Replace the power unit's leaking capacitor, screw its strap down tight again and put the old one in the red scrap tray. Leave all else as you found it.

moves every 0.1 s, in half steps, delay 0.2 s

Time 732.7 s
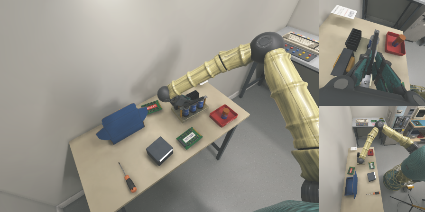C550 R528702424560572534550500413013e591592392

hold
hold
R501500498
hold
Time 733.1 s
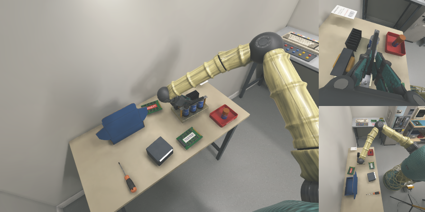C550 R527702424560572535550500413013e591592392

hold
hold
R499500497501500498500
R499504497502502496500
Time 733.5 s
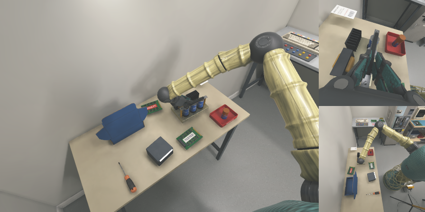C550 R528703423560572535550500413013e591592392

R498504499503502495500
R498504499
R499504497502500496500
hold
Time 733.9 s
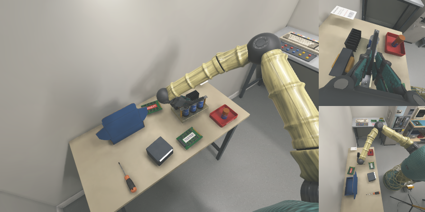C550 R527703423563570535549500413013e589593392

hold
hold
hold
hold
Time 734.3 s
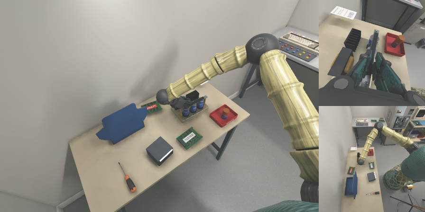C550 R527704423563569536550499413013e588593392

hold
R500494500498500504500
R499490502497500505500
R502490501497500505500
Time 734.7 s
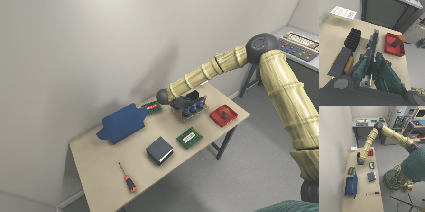C550 R527704423563569535550499413013e588593392

R502490501498500504500
R500492500
hold
R499494497
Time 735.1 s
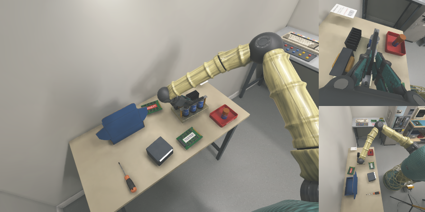C550 R528703424560572534550499413013e591593392

hold
hold
R498494499501500498500
hold
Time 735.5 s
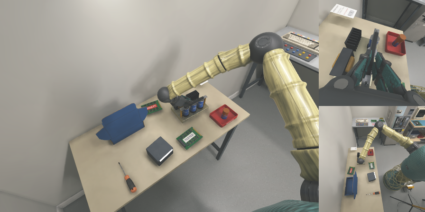C550 R528703424560572534550500413013e591593392

hold
R500494500
R499496502
hold
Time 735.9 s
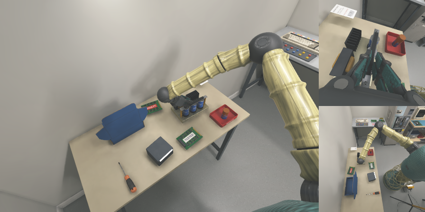C550 R527703424561572534550499413013e591593392

hold
hold
hold
R502498496
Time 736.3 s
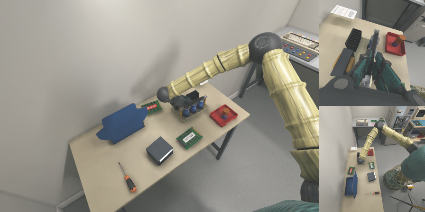C550 R527703424561571534549499413013e590593392

R502498496
hold
hold
R501500498501502498500
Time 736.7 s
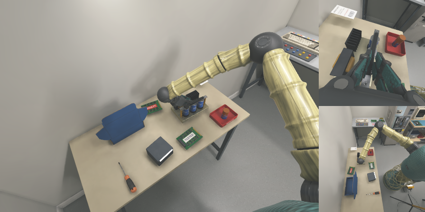C550 R528703424561572534550500413013e591592392

R499502497502500496500
R499506497503500495500e490508502
R499506497
R499504497501500498500
hold
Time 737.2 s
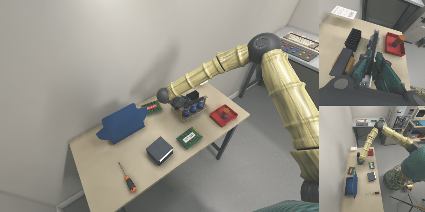C550 R527703423562570535550499413013e589593392

hold
R498500499503500499500
R499504497504500495500
R499506497503500495500
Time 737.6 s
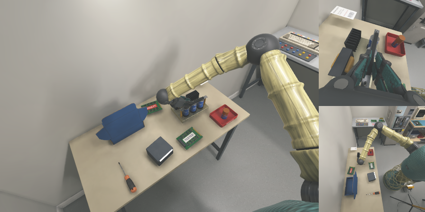C550 R527704423563569535550499413013e589594393

R499510497503500495500
hold
hold
hold
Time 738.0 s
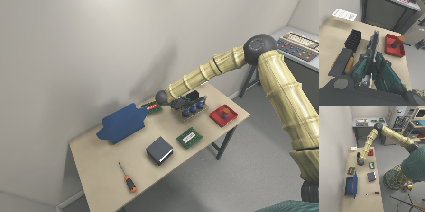C550 R527704423565566537550500413013e585594392

R501510498497500501535
hold
R502506501
hold
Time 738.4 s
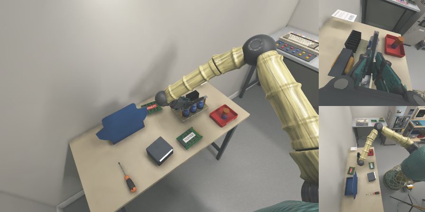C550 R527704423565566537550500413017e585594392

hold
hold
R493482490500498500500
R483448475500492500500
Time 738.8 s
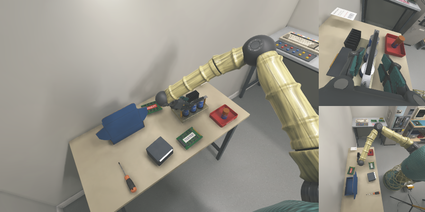C550 R527705423565566537550500413048e585595392

R468440450501484498500
R451468425501480498500
R440494411501476498500
R438502410501472498500e443490480
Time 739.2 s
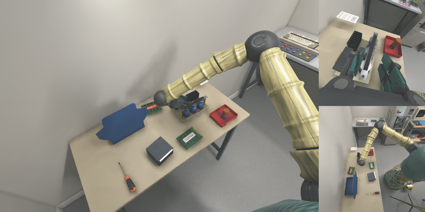C550 R524697418563566541555500416048e585589390

R441500409501470498500e444490478
R442498407501468498500e439488474
R439500408503466499500e436488471
R437500407503464499500e437488469
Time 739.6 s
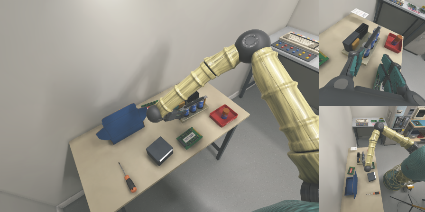C550 R510696398554565554571500429048e573585385

R439500408501462498500
R440500411501460498500
R440500411503460499500
R439500408502460501500
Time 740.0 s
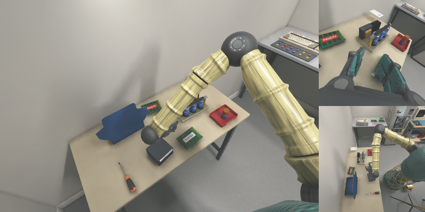C550 R497696378538563568588500452048e559582378

R437500407502460501500
R439498408502458501500
R439498408502458501500
R440500411503460499500
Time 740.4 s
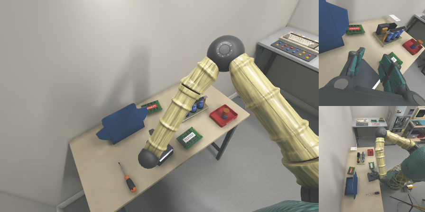C550 R483697358516562577598500480048e544580369

R438500410503460499500
R437500407502460501500
R439500408501462503500
R441498409501464503500
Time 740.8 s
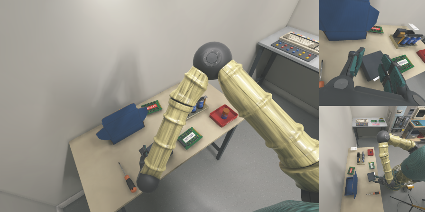C550 R469696338491560580599499511048e532578358

R441508409502466501500
R440520411502468501500
R447544420502470501500
R458570439499472502500
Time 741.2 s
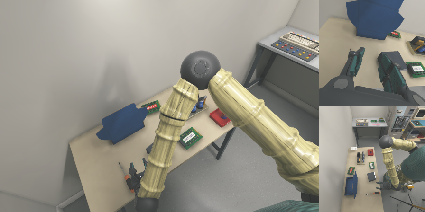C550 R456697318470559575593500538048e520579347

R474590461499478502500
R487598481501482503500
R496578494500488500500
R500538500500494500500e488522497
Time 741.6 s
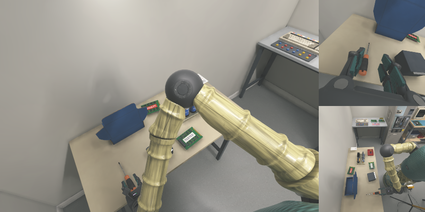C550 R446711304455558568583500556048e509589339

Re497500497
hold
R500500500
Re506512516
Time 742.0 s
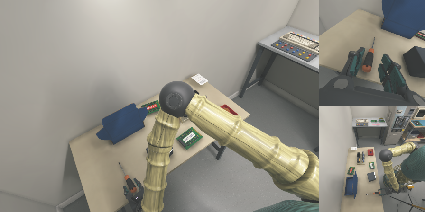C550 R446721303451557566580499560048e505596338

Re514538542
R501498503e519556555
Re520562556
Re523566555
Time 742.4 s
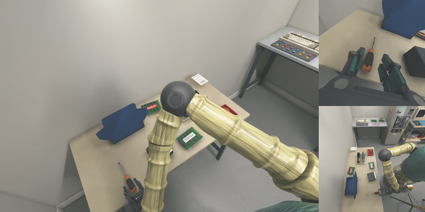C550 R446721303451558565580499560048e506600342

Re523568550
R499500502e526568549
Re525570542
Re524570538
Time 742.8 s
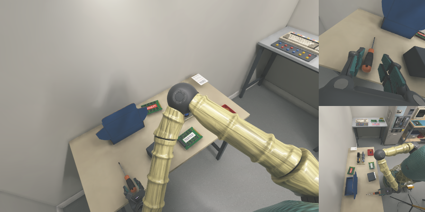C550 R446721303451558565580499560048e511614353

R500498500e524568533
hold
hold
hold
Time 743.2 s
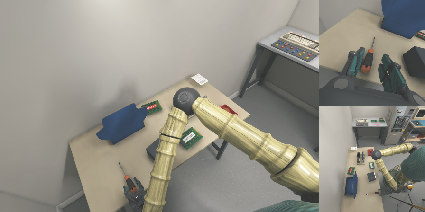C550 R446721303451558565580499560048e517629362

R500500500
hold
hold
Re519562520
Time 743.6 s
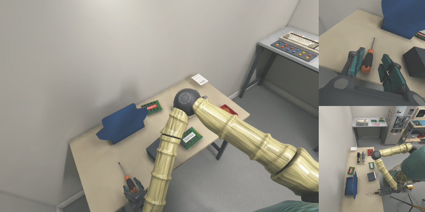C550 R446721303451558565580499560048e517630363

Re519562520
Re519562520
R500502500
R493518506499502502500
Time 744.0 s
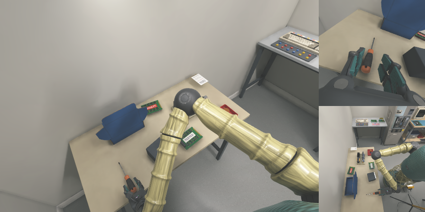C550 R446721304451558565580499560048e517630363

R484540510499506502500
R482548509
R485542509500502500500
R492534507
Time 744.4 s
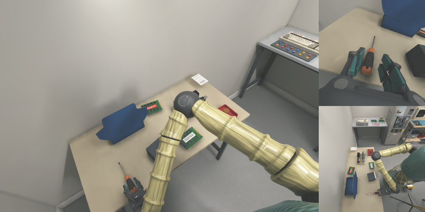C550 R444727305452558566581500558048e516634362

R497528507
R497518505
R497508501
hold
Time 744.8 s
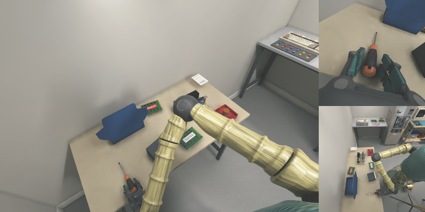C550 R442734307452557567581500558048e516639361

hold
R500502500499500502460
R500502500499500502460
R498502499497500501460
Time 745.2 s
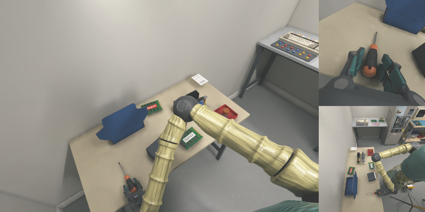C550 R442734307453557567581500558049e515639361

R496502498497500501466
hold
hold
R498492499
R498468499498500499500
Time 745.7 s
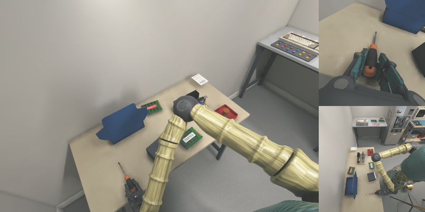C550 R442734307453557567582500558032e516639361

R499434502495500496500
R500400504490500493500e528428526
R498378504489498486500
R495372506494496475500
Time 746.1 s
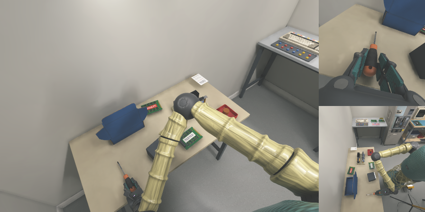C550 R442727307453559566582500558032e517635363

R495372506500494467500
R500374513503492460500
R515384529503488451500
R541404554505482443500
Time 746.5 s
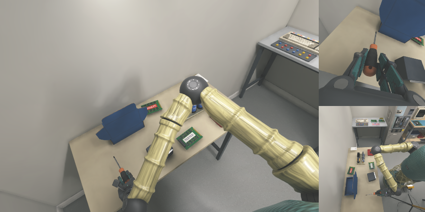C550 R441700308463570561579490560032e524615367

R561424577505476436500e563432527
R571442590506468430500e566444528
R572452597506460426500e565450526
R571456599507454424500e564454523
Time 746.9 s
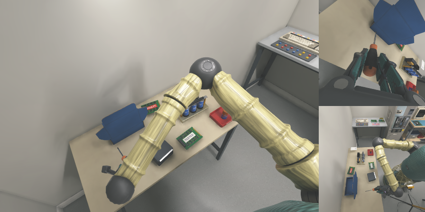C550 R449679319486579559560459569032e534597370

R570458601504448425500e565458521
R566464599501444430500e568462520
R566468599502442435500e575464524
R566470599499438440500e585470526
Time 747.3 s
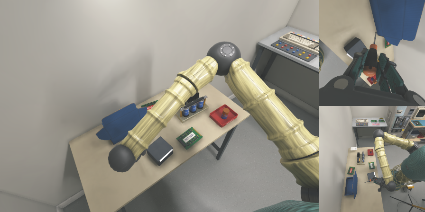C550 R464669340510579561504438579032e549587376

R566472601497434444500e601472529
R567478602495434449500e614478531
R566480599492434455500e624486531
R566482601488434459500e640498532
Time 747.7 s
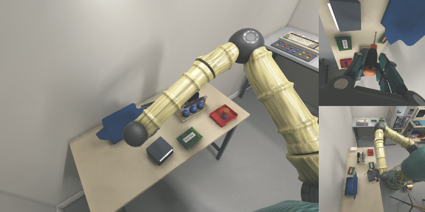C550 R479663362514574566443452566032e568581382

R570484601486434463500
R574486602486436469500
R575488601485438475500
R575492599485442480500e657542509
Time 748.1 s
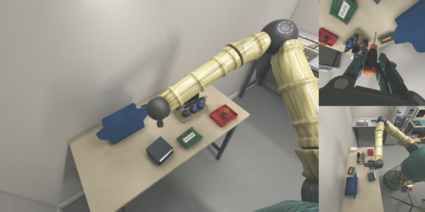C550 R494659384505577564407481531032e599580388

R575496594488448483500e647548502
R571512579490460489500e623550497
R559522558494470493500
R534518531499484497500
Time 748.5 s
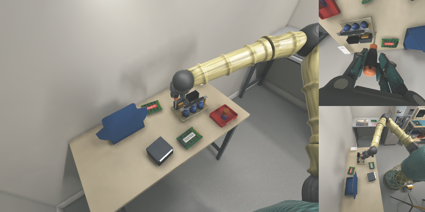C550 R510658406491584553401497489032e633587390

R509504509501494498500
hold
hold
hold
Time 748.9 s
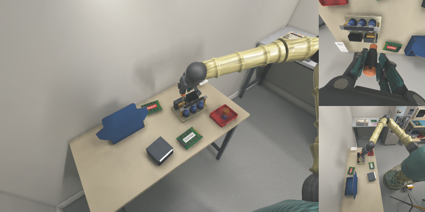C550 R519661414486586549403499474032e646594389

hold
R497510497501500503500
R494518495
R493522497
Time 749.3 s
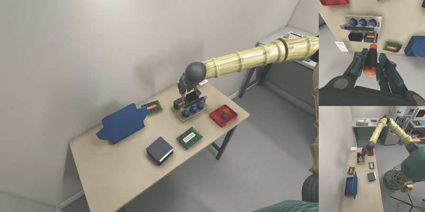C550 R519661414487586549403500475032e646594389

R494522499
R498524499
R499522497
R499512497
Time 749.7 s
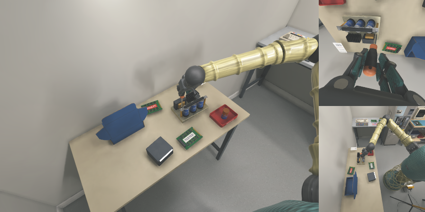C550 R518666414486586550403499475032e644595390

hold
R499510502
R499510502497502501500
hold
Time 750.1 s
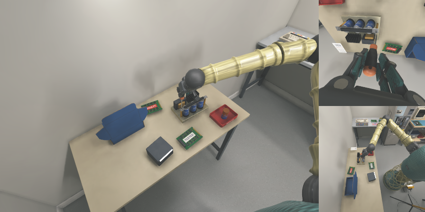C550 R518668413486585551403499474032e644595390

hold
R498508504486500498500
R498506504474500495500
R499506502468498492500
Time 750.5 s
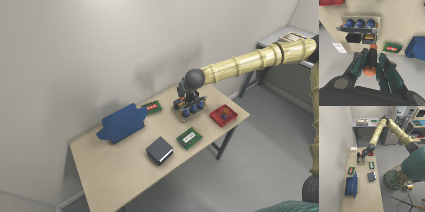C550 R518668413486585551403499475032e644595390

R502504501467498491500
R502504501467500489500
R501504503469500490500e481510509
R501504503469500490500
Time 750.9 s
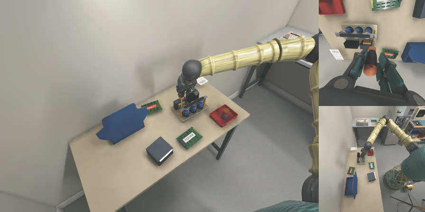C550 R517667414489594533403498475032e643595390

R500504500471500491500
R500504500479500493500
hold
hold
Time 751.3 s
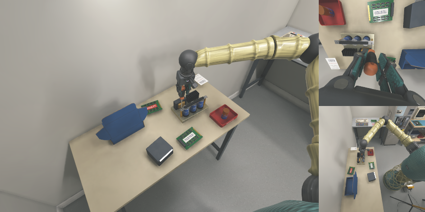C550 R518666414494599513403498475031e640596392

hold
R498508495500540500500
R494510493501580503500
R491510496500596500500
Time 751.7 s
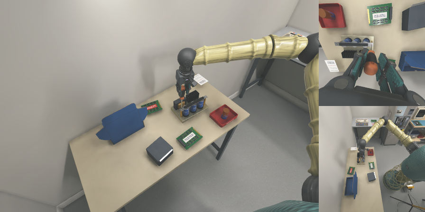C550 R517666414495599510403498475031e639596392

R489510499498602499500
R491510505496608500500e462488502
R493508506496608500500
R495508506496610500500
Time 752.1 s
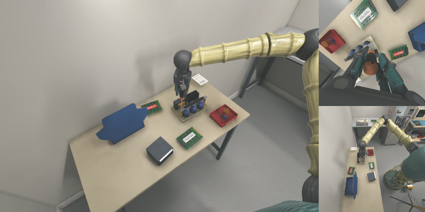C550 R516667414502599513409497541031e632591391

R494508508496610498500
R496508509496610498500
R500508509496610498500
R502508510496612498500
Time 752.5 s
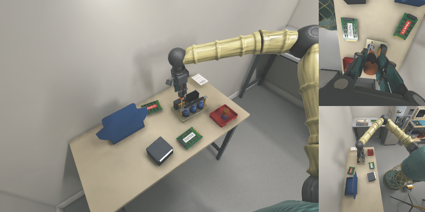C550 R514666416509599506468497595031e626588391

R505508509496612498500e494498499
R505508509498612499500
R507508508498610499500
R511508505498610499500
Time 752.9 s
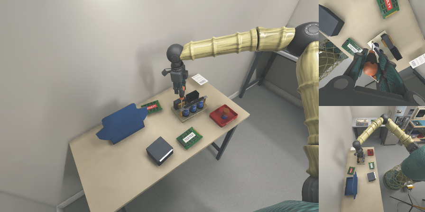C550 R514666418510599497549498587031e623585390

R512508503498610499500
R511508501499608497500
R512508499499606497500
R512508497497606497500
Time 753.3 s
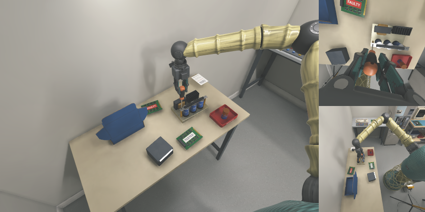C550 R516667419503600490597499523031e626583389

R513508495497606497500
R511508494495606496500e511474485
R509508491496602494500e505470485
R507508490496588494500
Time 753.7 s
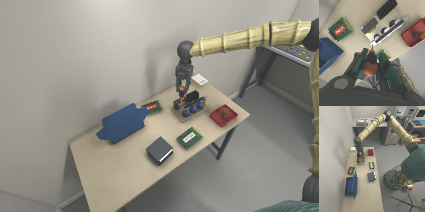C550 R518667419494599491585501447031e631578385

R506508492494550493500
R504504495494516495500
R503490497
R503476499495488496500
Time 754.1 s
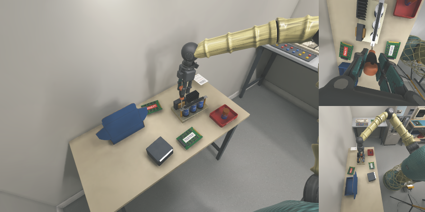C550 R519667418489599496539501408031e633572382

R497468501497450497500
R491470505500414500500
R490482507502400501500
R490494507502396501500
